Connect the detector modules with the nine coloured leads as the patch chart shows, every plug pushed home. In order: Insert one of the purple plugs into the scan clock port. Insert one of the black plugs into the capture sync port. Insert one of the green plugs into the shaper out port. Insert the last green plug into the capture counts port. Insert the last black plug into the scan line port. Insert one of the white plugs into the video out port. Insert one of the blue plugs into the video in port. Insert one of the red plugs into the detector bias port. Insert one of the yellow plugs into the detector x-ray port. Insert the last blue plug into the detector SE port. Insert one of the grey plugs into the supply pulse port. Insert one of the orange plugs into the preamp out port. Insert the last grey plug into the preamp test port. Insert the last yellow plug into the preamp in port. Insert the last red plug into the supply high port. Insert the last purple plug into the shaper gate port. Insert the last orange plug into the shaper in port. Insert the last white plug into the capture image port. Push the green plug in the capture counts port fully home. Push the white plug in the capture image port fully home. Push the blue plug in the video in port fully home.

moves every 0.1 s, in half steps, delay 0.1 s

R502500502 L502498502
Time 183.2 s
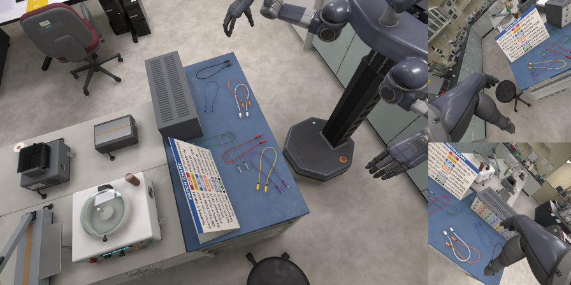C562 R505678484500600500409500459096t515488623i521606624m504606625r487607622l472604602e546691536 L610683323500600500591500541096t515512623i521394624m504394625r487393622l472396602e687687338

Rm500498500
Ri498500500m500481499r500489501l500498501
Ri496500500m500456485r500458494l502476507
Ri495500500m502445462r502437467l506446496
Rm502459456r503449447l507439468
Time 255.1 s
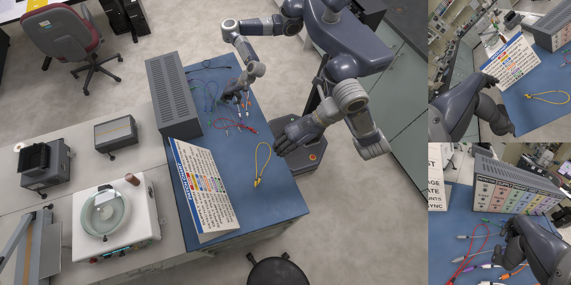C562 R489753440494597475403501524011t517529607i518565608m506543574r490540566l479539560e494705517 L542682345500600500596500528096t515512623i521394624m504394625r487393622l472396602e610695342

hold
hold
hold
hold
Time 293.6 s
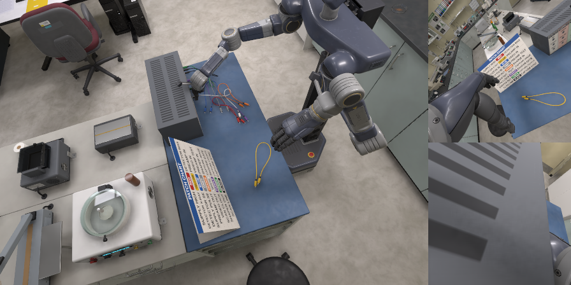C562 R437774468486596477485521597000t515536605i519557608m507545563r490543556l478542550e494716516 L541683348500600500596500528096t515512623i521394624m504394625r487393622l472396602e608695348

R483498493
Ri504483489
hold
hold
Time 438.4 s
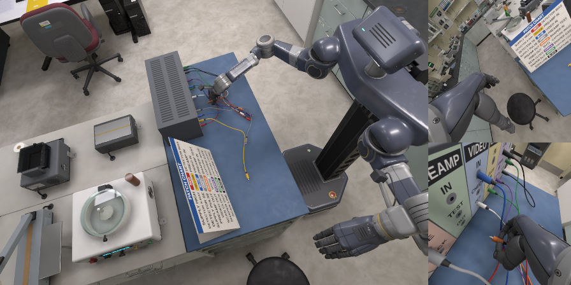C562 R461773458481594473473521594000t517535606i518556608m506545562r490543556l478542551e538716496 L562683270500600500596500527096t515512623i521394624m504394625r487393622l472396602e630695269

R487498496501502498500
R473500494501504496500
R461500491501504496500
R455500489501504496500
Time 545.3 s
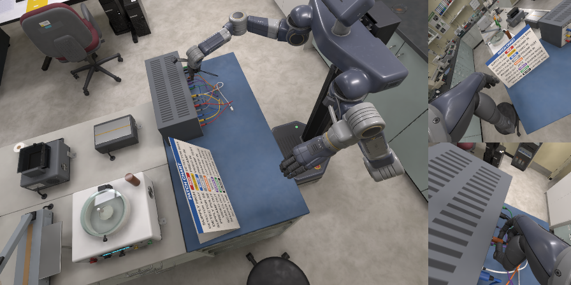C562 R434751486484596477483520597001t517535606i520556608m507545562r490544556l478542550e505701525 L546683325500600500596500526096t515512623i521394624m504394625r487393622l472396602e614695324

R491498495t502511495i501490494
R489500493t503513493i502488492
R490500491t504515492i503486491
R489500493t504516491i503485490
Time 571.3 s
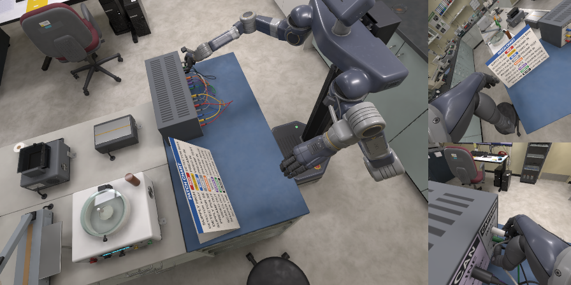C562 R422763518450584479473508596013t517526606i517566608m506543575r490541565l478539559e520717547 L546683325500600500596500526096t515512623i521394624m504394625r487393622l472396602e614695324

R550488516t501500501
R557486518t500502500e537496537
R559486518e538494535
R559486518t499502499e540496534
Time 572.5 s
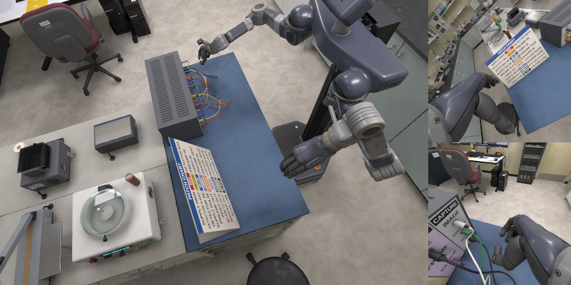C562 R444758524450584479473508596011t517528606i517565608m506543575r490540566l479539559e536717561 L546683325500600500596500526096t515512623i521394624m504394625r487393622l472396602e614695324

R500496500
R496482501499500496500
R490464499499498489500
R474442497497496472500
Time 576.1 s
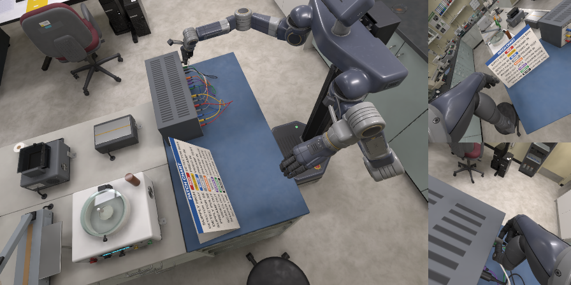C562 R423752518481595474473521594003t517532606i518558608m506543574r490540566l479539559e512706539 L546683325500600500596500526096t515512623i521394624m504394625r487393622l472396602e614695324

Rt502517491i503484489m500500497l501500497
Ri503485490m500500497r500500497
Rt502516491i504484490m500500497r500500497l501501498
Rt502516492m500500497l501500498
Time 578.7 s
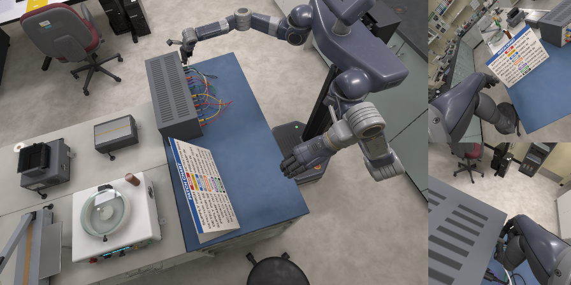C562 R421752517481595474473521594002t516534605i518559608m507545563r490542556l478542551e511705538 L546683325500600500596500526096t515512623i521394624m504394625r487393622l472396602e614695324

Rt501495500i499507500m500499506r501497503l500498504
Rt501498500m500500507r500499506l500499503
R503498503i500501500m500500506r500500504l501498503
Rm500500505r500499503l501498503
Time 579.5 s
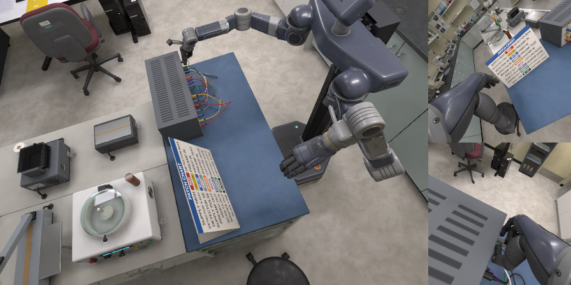C562 R422751518481595474473521594011t517529606i517566608m507544574r490540564l479538557e511705538 L546683325500600500596500526096t515512623i521394624m504394625r487393622l472396602e614695324

R530452496l501500502
R530442483e505470505
R531442463l500501501e501466498
R537450442r500500501e493474488
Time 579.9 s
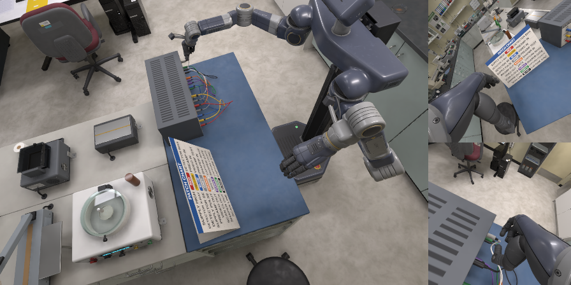C562 R427741516480594474473520594011t517529606i517566608m507544574r490540565l479538559e513700542 L546683325500600500596500526096t515512623i521394624m504394625r487393622l472396602e614695324

R542470422e487486480
R546494409e484498475
R550512402e481508470
R550524402e476516460
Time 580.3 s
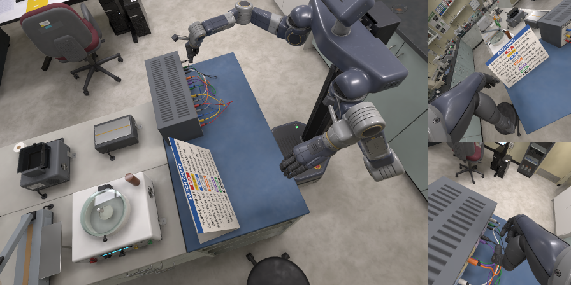C562 R436734500480594474473520594011t517529606i517566608m507544574r490540566l478539560e511697538 L546683325500600500596500526096t515512623i521394624m504394625r487393622l472396602e614695324

R548528407e478516459
R544528415e480510459
R535520433e485494465
R524512457e491486479
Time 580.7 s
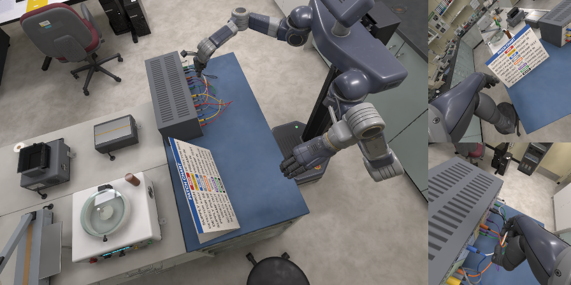C562 R446740479480595474473520594011t517529606i517566608m507544574r490540566l478539560e507700530 L546683325500600500596500526096t515512623i521394624m504394625r487393622l472396602e614695324

R514508479e494498486
R506504493e496500491
hold
hold
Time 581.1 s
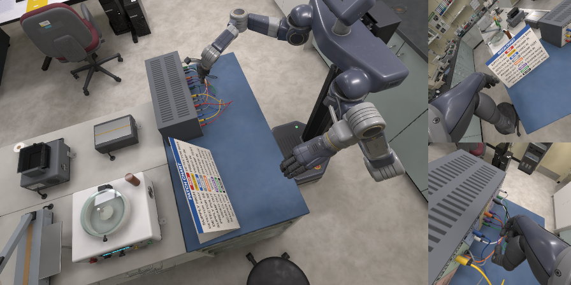C562 R450743472480595474473520594011t517529606i517566608m507544574r490540566l478539560e505698527 L546683324500600500596500527096t515512623i521394624m504394625r487393622l472396602e614695324

hold
R489502501e496494493
R473506499
R460510495
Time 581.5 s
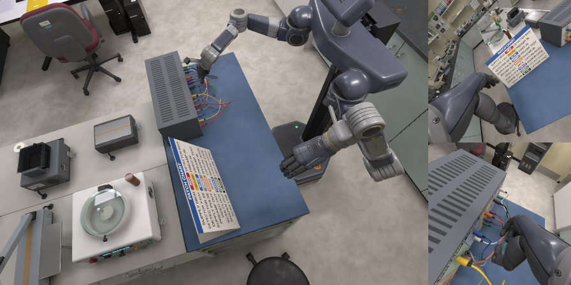C562 R448742472481595474473521594011t517529606i517566608m507544574r490540566l478539560e505697526 L546682325500600500596500526096t515512623i521394624m504394625r487393622l472396602e614695324

R450516493
R458518493
R477522494
R491522495
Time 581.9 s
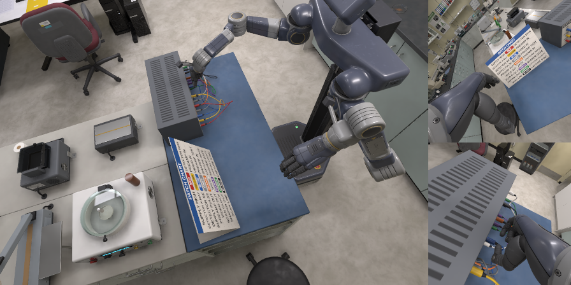C562 R439746471481595474473521594011t517529606i517566608m507544574r490540566l478539560e503699520 L546683324500600500596500526096t515512623i521394624m504394625r487393622l472396602e614695324

R497522497
R499520498
R499514498
hold
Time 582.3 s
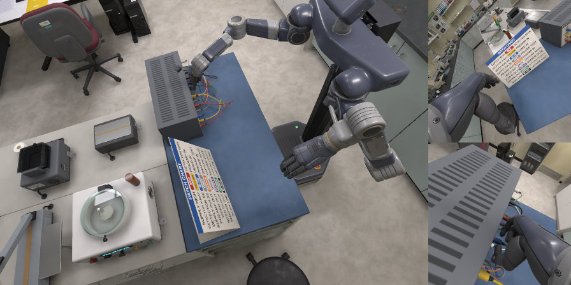C562 R437751469481595474473521594011t517529606i517566608m507544574r490540566l478539560e502702518 L546683325500600500596500526096t515512623i521394624m504394625r487393622l472396602e614695324

hold
R501500502t500504500i500496500
Rt500505500i500495500
Ri500495500
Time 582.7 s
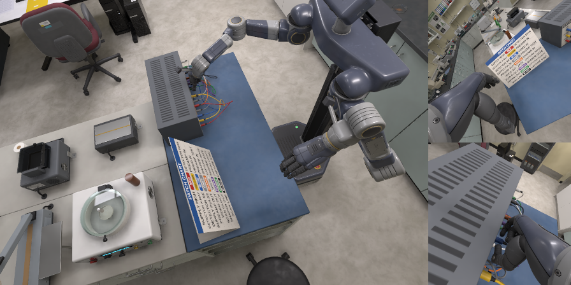C562 R437752469481595474473521594010t517529606i517565608m507544574r490540566l478539560e502702518 L546683325500600500596500526096t515512623i521394624m504394625r487393622l472396602e614695324

Ri500495500
Rt500496500i500495500
Ri501495500
hold
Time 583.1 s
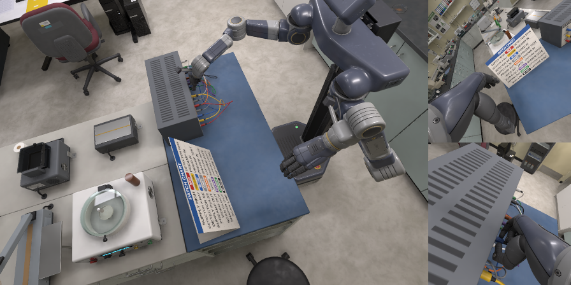C562 R437752469481595474473521594004t517533606i518559608m507544574r490540566l478539560e502702518 L546683324500600500596500526096t515512623i521394624m504394625r487393622l472396602e614695324

Rt501507497i501494496m500500499r500501498l501500499
Rt502515494i502489492m500500497r500500497l501500497
Rt502519491i503485489r500500497
Rt502516492m500500497r500500497l501500497
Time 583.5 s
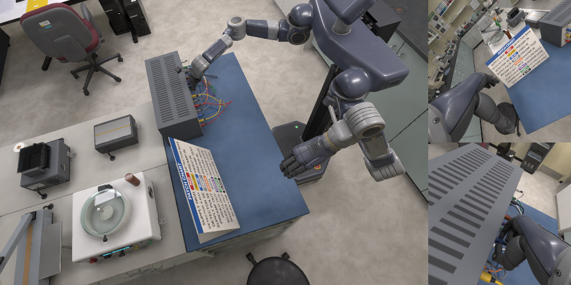C562 R437752469481595474473521594001t518533605i519555607m507544573r490540565l479539558e502702518 L546683325500600500596500526096t515512623i521394624m504394625r487393622l472396602e614695324

Rt502516492i504484490m500500497r500500497l500500498
Rm500500497r500500497l500500498
Rm500500497r500500497l500500498
Rm500500497r500500497l500501498
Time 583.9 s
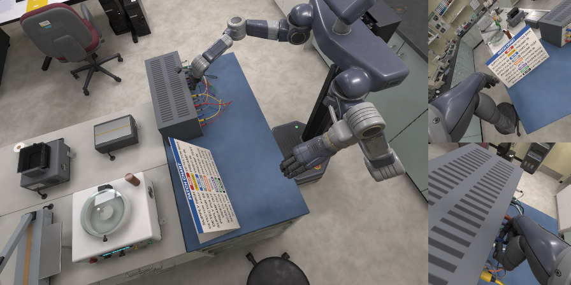C562 R437752469481595474473521594000t518535605i519556607m507544569r490540561l479539555e502702518 L546683325500600500596500526096t515512623i521394624m504394625r487393622l472396602e614695324

hold
R500498500m500500497r500501498l500501498
R497498497
R495498495
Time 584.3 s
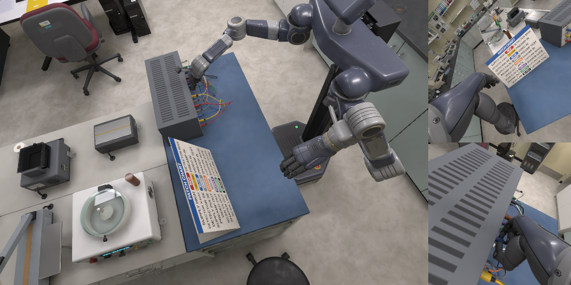C562 R437752469481595474473521594000t517535605i519556607m507544565r490540558l479540553e502702518 L546683325500600500596500526096t515512623i521394624m504394625r487393622l472396602e614695324

R491498493i504483489m500501498r499501499l500501499
R490498491e495490486
R490498491
Rr500501499
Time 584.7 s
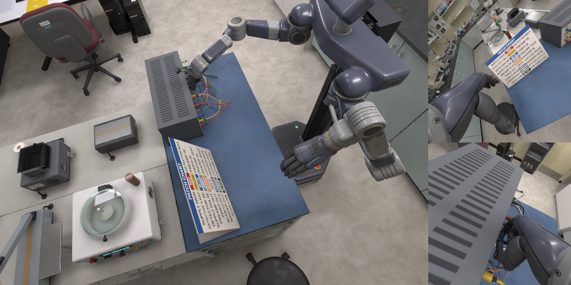C562 R436752469481595474474520594000t517536605i519556607m507545563r490541557l478541551e502701516 L546683325500600500596500526096t515512623i521394624m504394625r487393622l472396602e614695324

hold
R495498496
R498498501
R498498501
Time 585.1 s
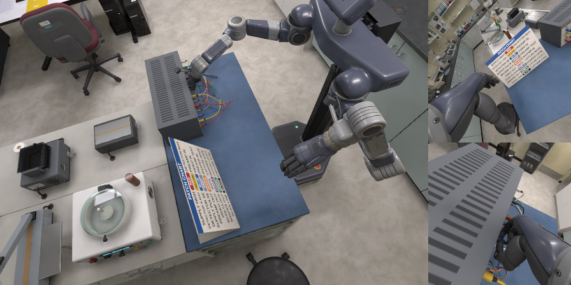C562 R436752469481595474474521594000t516536605i519556608m507545562r490542556l478542551e502701516 L546682325500600500596500526096t515512623i521394624m504394625r487393622l472396602e614695324

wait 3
Rt502508497i502491495
Rt499500500i500499500
Rt500498500i500501500
Rt500497501i499502500
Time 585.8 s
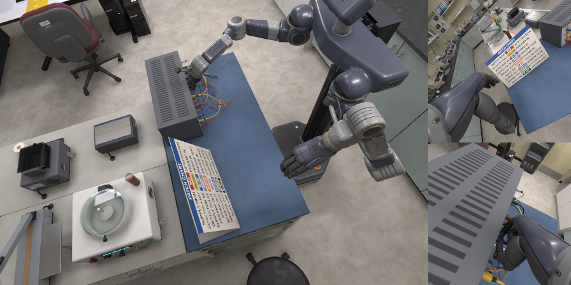C562 R436752469481595474473521594001t516535605i519557608m507545562r490542556l478542551e502701517 L546683325500600500596500526096t515512623i521394624m504394625r487393622l472396602e614695324

Rt501496501i500503499
Rt500493500i499508499m500499503r500499502l500499501
Rt500495500m500499507r500497503l500499504
Rt501498500m500499509r500499506l500499503
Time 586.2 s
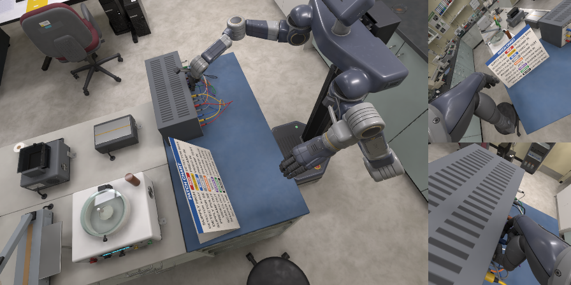C562 R435752468481595474473521594008t516530606i518561608m507545563r490542557l478541551e502701517 L546683324500600500596500526096t515512623i521394624m504394625r487393622l472396602e614695324

Ri500501500l501499505
Rm499500505r500499503
R505496504r500500502l500500503
R511486505r500500502l500500502
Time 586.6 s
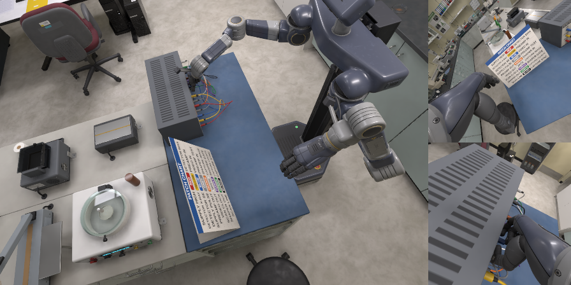C562 R436752468481595474473521594012t517528606i517566607m507543572r490540562l479540557e502701517 L546683325500600500596500526096t515512623i521394624m504394625r487393622l472396602e614695324

R520474510500498500500m500500501r500500502
R532464521502494499500r500500502
R541460538504484499500r500500502l501499501
R550462559509468496500
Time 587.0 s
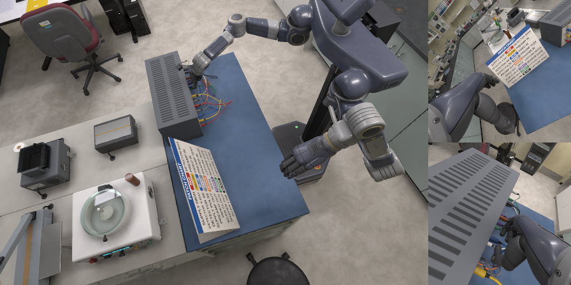C562 R440747470481595474471520594012t517528606i518566607m506543574r490540565l478540559e503699521 L546683324500600500596500526096t515512623i521394624m504394625r487393622l472396602e614695324

R554466581518452497500e546470596
R559468595521440498500e565468609
R561468602523432500500e585476615
R563468602524430503500e604478612
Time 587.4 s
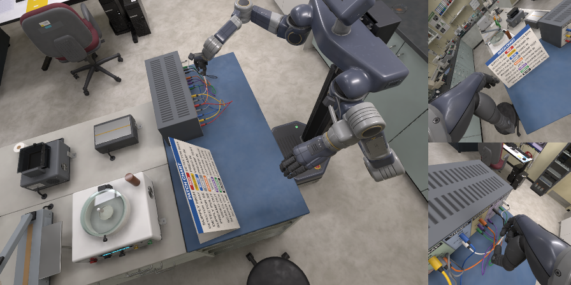C562 R451739487490598481441510580012t517528606i518566607m506543574r490540566l479539560e514693542 L546683325500600500596500526096t515512623i521394624m504394625r487393622l472396602e614695324

R564468600526430505500e622488606
R566470601525430509500e642502595
R562468598520436512500e654514580
R557470593516446511500e650526558
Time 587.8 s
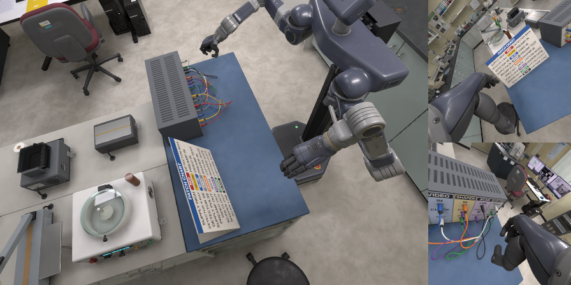C562 R465733509492600496408495539012t517528606i518566607m506543574r490540566l479539560e541691565 L546683325500600500596500526096t515512623i521394624m504394625r487393622l472396602e614695324

R548476575510462509500e623526534
R533486553507478506500
R517492528504490501500
R506498510
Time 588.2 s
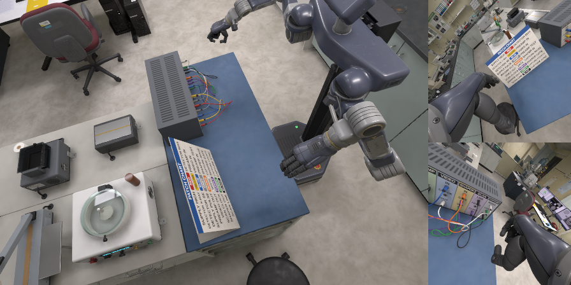C562 R475727526486599501401486509012t517528606i518566607m506543574r490540566l479539560e567695574 L546682325500600500596500526096t515512623i521394624m504394625r487393622l472396602e614695324

hold
R503500503500500500500
R503498503
hold
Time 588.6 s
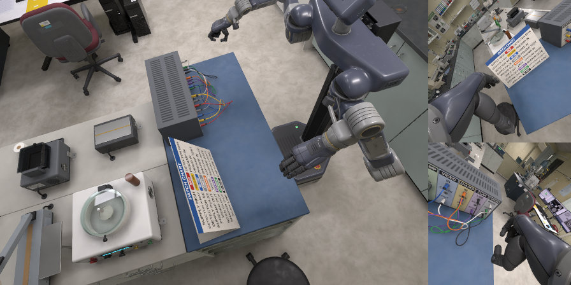C562 R476727527486599502401486508012t517528606i518566607m506543574r490540566l479539560e569696574 L546683325500600500596500526096t515512623i521394624m504394625r487393622l472396602e614695324

hold
hold
hold
hold
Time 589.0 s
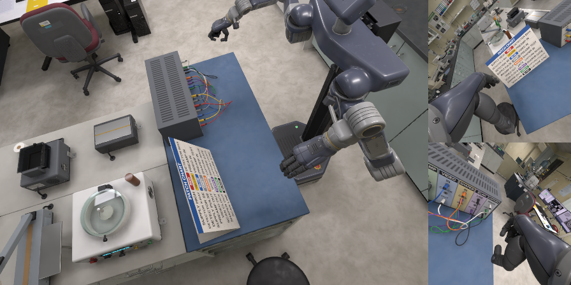C562 R476727527486599502401486508012t517528606i518566607m506543574r490540566l479539560e569696574 L546683325500600500596500526096t515512623i521394624m504394625r487393622l472396602e614695324

hold
hold
hold
hold
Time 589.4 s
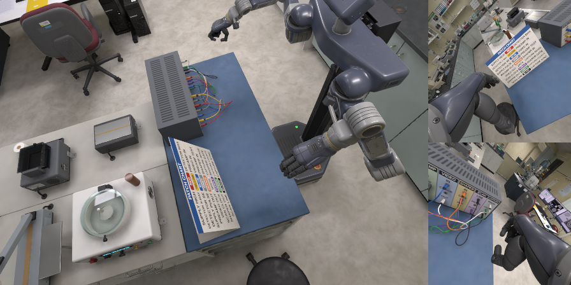C562 R476727527486599502401486508012t517528606i518566607m506543574r490540566l479539560e569696574 L546683325500600500596500526096t515512623i521394624m504394625r487393622l472396602e614695324

hold
hold
hold
hold
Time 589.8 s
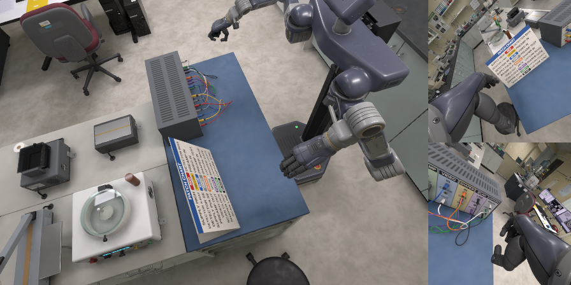C562 R476727527486599502401486508012t517528606i518566607m506543574r490540566l479539560e569696574 L546683325500600500596500526096t515512623i521394624m504394625r487393622l472396602e614695324

done
